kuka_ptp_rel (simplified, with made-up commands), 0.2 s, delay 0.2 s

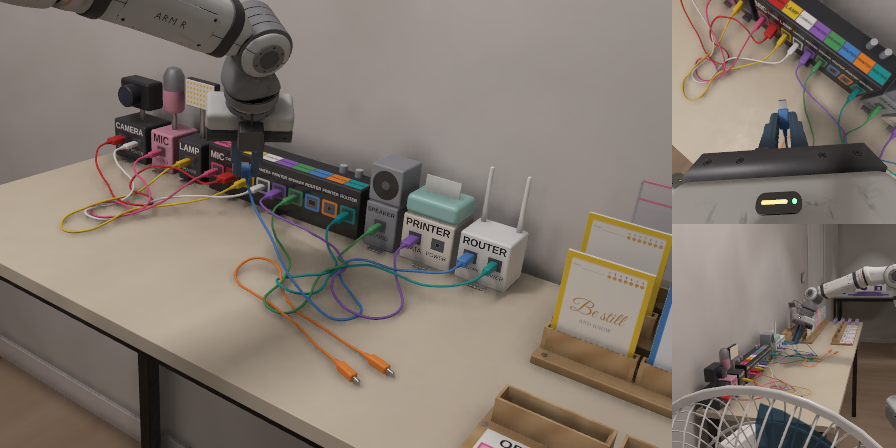R joints 30 11 99 27 56 -68, 562 -193 139, 42 20 -88, 43 -91 0, 14. Torso joints 271. Camera -368 -555 508, 89 21 -41, 27 -96 8

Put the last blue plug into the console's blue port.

PTP_REL {A1 -2.69, A2 1.49, A3 -0.72, A4 -8.37, A5 -5.79, A6 20.20}
GRIP(0.0)
